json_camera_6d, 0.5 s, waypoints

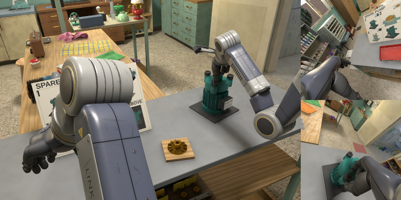R 277 -84 1016, 3 84 54, 21 -53 82, 18, tips 15 24 124, 15 70 126, 6 43 72, -10 40 63, -22 40 56. L -148 129 442, 5 85 53, 89 20 -40, 96, tips 15 12 123, 21 -106 124, 4 -106 125, -13 -107 122, -28 -104 102. Base. Camera 667, -4 -85 -53
{"right": {"position": [0.277, -0.084, 1.016], "rotation": [-0.977, -0.089, 0.191, 0.209, -0.530, 0.822], "gripper": 0.018, "thumb": [0.015, 0.024, 0.124], "index": [0.015, 0.070, 0.126], "middle": [0.006, 0.043, 0.072], "ring": [-0.010, 0.040, 0.063], "little": [-0.022, 0.040, 0.056]}, "left": {"position": [-0.148, 0.129, 0.442], "rotation": [0.446, -0.491, 0.748, 0.894, 0.202, -0.401], "gripper": 0.096, "thumb": [0.015, 0.012, 0.123], "index": [0.021, -0.106, 0.124], "middle": [0.004, -0.106, 0.125], "ring": [-0.013, -0.107, 0.122], "little": [-0.028, -0.104, 0.102]}, "base": [0.000, 0.000, 0.000]}

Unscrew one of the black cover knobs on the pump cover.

{"right": {"position": [0.278, -0.081, 1.019], "rotation": [-0.339, -0.493, 0.802, 0.940, -0.210, 0.268], "gripper": 0.010, "thumb": [0.015, 0.029, 0.124], "index": [0.015, 0.063, 0.126], "middle": [0.006, 0.044, 0.074], "ring": [-0.010, 0.040, 0.066], "little": [-0.021, 0.040, 0.059]}, "left": {"position": [-0.149, 0.129, 0.443], "rotation": [0.449, -0.491, 0.747, 0.892, 0.203, -0.403], "gripper": 0.096, "thumb": [0.015, 0.012, 0.123], "index": [0.021, -0.106, 0.124], "middle": [0.004, -0.106, 0.125], "ring": [-0.013, -0.107, 0.122], "little": [-0.028, -0.104, 0.102]}, "base": [0.000, 0.000, 0.000]}
